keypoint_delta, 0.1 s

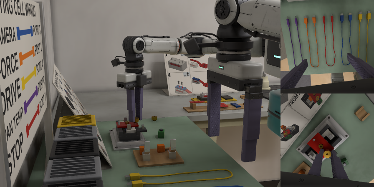R -23 338 1136, 0 100 0, 70 0 72, 24. L 176 240 627, 0 100 0, -24 0 97, 128. Base. Camera 420, 0 21 98, 100 2 0

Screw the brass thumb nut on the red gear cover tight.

R500500500499500522501500478 L500499500 B500500500
